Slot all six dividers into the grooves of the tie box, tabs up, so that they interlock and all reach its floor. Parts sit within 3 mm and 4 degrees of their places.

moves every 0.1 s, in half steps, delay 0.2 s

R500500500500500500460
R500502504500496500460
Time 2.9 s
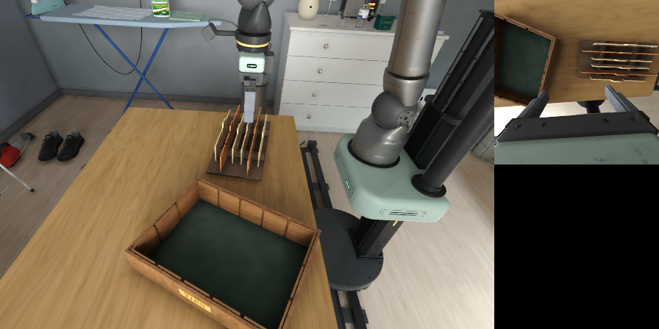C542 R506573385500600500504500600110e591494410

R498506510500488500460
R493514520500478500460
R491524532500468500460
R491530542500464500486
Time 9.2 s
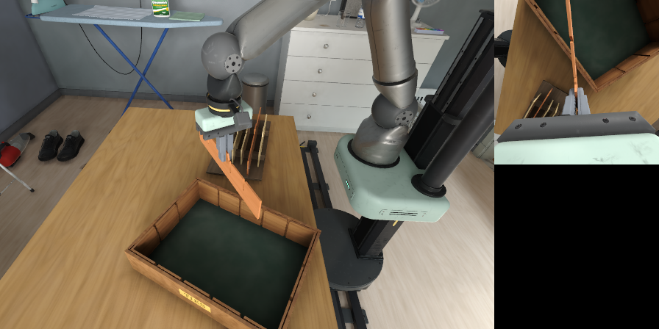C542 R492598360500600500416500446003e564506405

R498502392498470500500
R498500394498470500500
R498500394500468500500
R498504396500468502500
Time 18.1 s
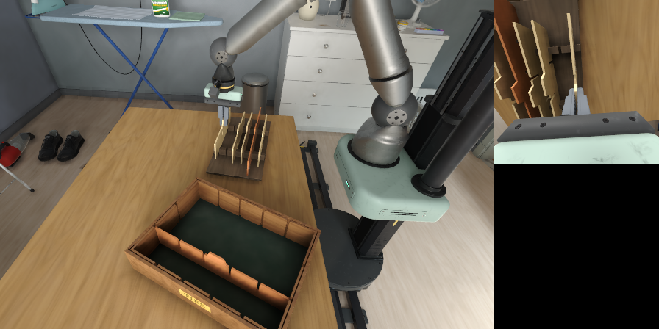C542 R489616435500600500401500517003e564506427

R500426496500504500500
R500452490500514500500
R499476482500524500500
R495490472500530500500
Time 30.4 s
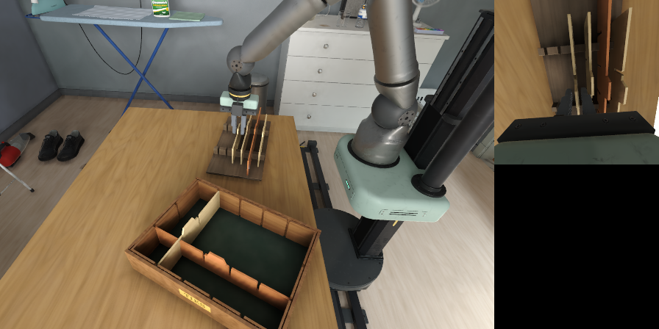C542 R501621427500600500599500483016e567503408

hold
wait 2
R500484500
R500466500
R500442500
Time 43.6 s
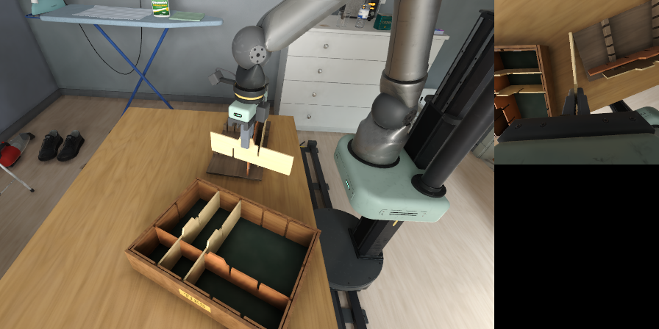C542 R505598376500600500536500593003e582498401

R498500446500464500500
R498500446500462500500
R498500448500462500500
R498500446500462500500
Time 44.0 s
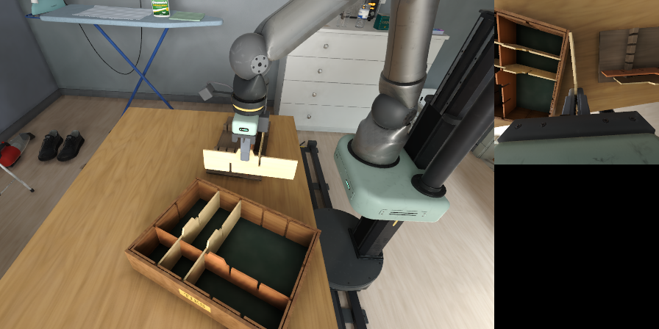C542 R505597366500600500511500599003e579499398

R498500446500464500500
R496500446498464500500
R498500446498462500500
R498500446500462500500
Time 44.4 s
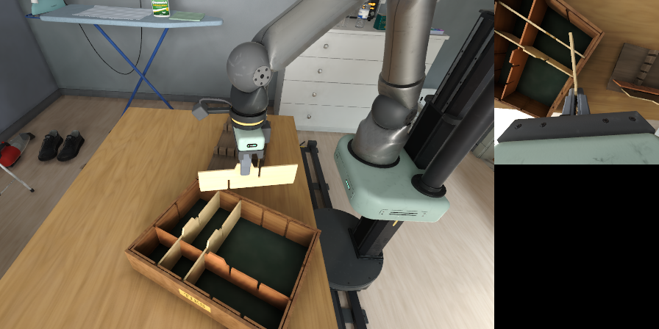C542 R504598352500600500479500598003e575502393

R498500446500462500500
R498500446500462500500
R498500446500464500500
R498500446500464502500e487516472
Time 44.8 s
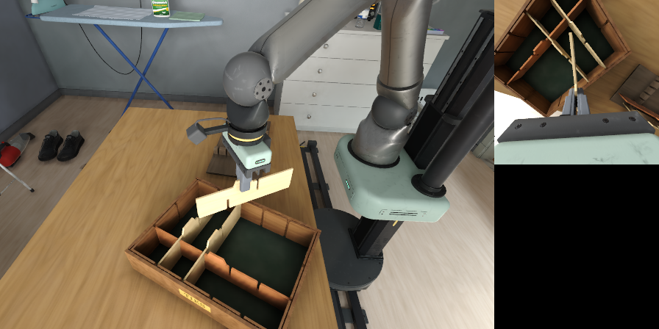C542 R503598340500600500451500587003e570505389

R498500446500462502500
R498500446498462500500
R496504450500464500500
R498508452500464500500
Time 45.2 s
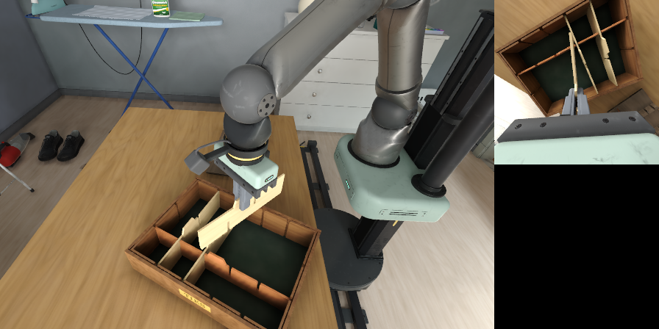C542 R503597328500600500428500570003e567509383

R499510462500470500500
R499510478500480500500
R500510490500490500500
R500510496
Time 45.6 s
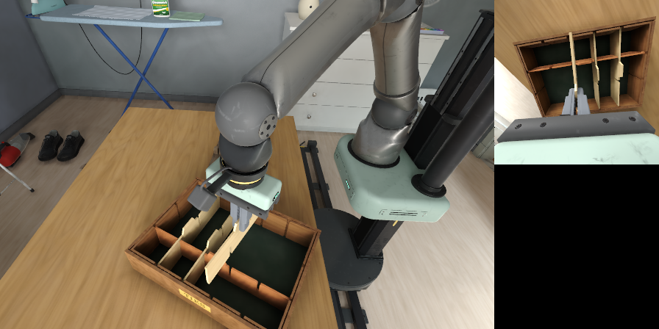C542 R502599319500600500414500550003e563513379

R500508500
hold
hold
R500500500
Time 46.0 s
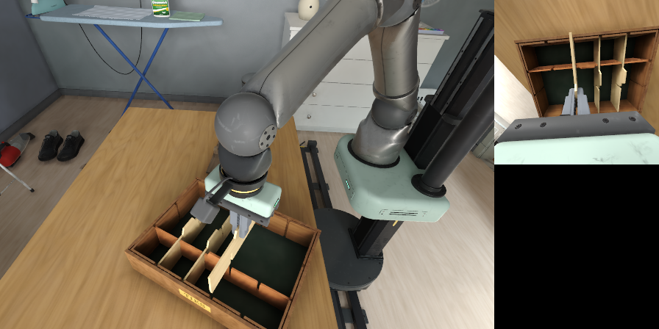C542 R502601318500600500412500548003e563514379

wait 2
R500508500498498500500
R500516500
R500516500
R500514500
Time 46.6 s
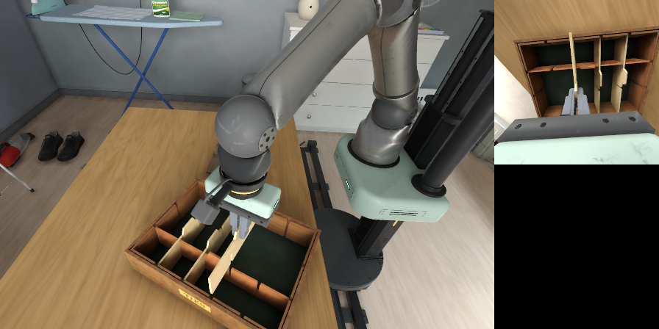C542 R502603318500600499412500547003e562514379

R500516500
R500518500
R500522500
R500530500
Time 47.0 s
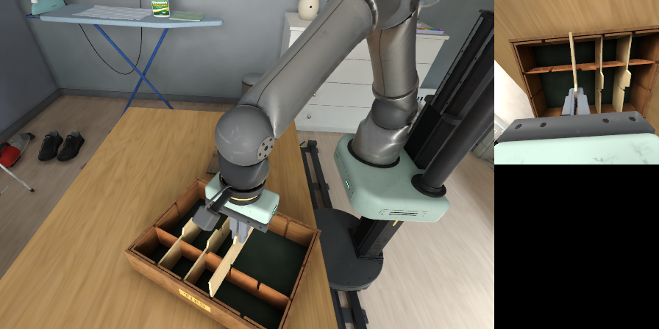C542 R502606318500600499412500547003e562515379

R500540500
R500544500
R500544500
R500540500
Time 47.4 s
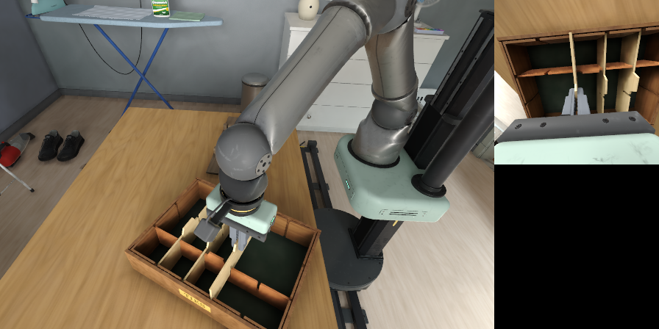C542 R502615318500600499412500547003e559517377

R500530500
R500518500
R500508500
hold
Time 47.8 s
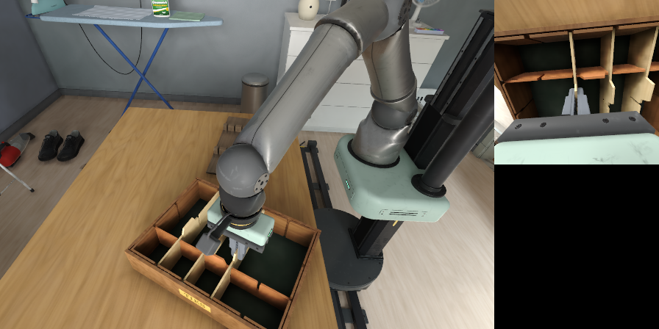C542 R502622318500600499412500547003e557520376

hold
R500500500
hold
hold
hold
R500500500500500500513
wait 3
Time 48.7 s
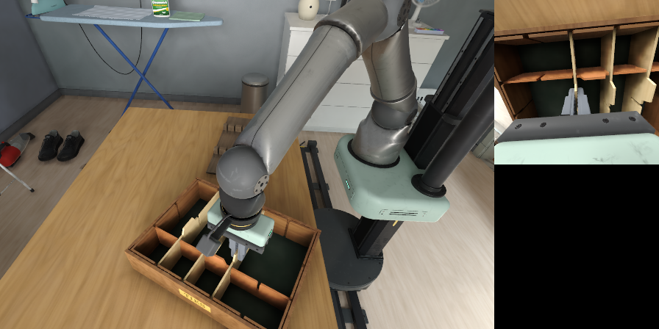C542 R502622318500600499412500547016e557520376

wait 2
R500486500
R500468500
R500444504
R502432510502498500500
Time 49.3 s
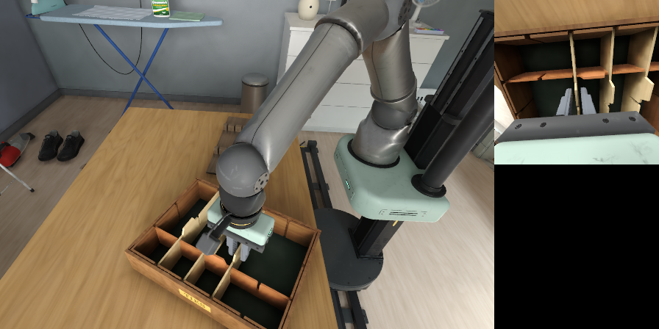C542 R502619318500600500412500547016e558519376

R507446532502496500500
R510470556500494500500
R513486585500492500500
R517494599500492500500
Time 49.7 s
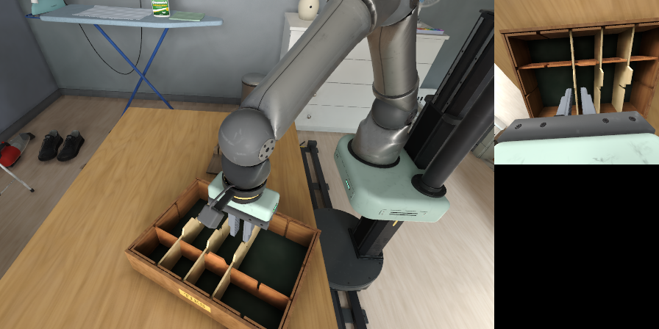C542 R503607326500600500411500545016e563512383

R518500607500492498500
R518500607500490498500
R518500607500490500500
R518500607502492500500
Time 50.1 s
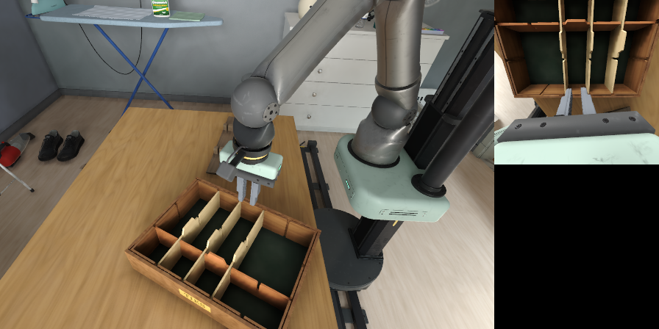C542 R507606348500600500408500539016e571504395

R518500607502492500500
R516500607500492500500
R516500607500492498500
R518500607502490498500
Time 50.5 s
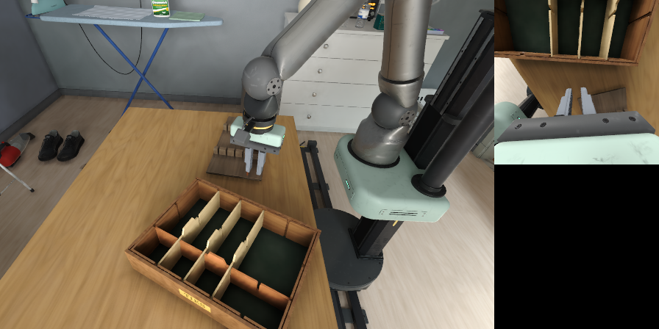C542 R512606372499600500405500532016e580498405

R518500607502490500500
R518500607500492500500
R516500607500492500500
R518498607500492500500
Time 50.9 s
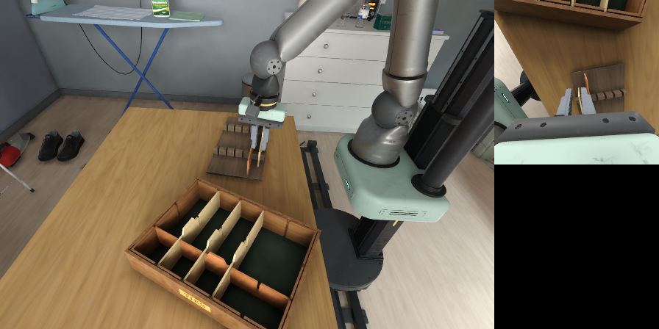C542 R516607395500600500403500526016e587495412

R518502603502492500500
R517504595502492500500
R510504570500492500500
R506506546
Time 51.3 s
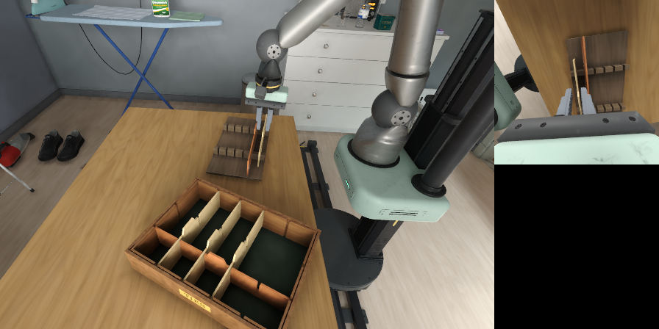C542 R520607418500600500402500519016e592494416

R503508520502498498500
R502504506
R500502500
hold
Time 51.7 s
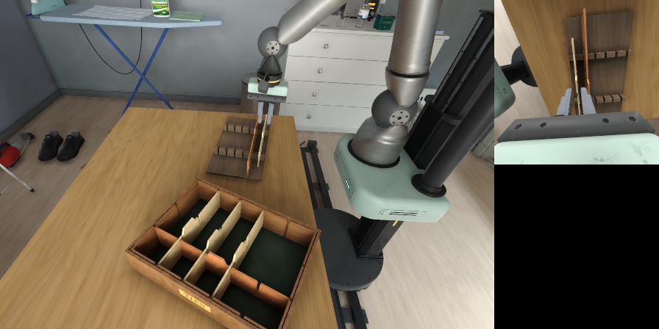C542 R521608424500600500401500517016e592494417

hold
hold
R500518500500500502500
R500538500
R498548500
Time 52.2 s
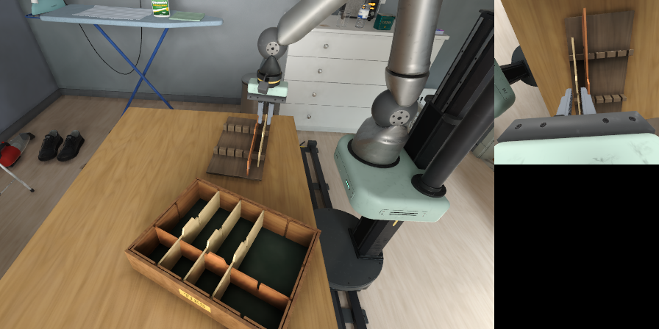C542 R521610424500600500401500517016e591494417

R500550500
R500538500
R500522500
R500510500
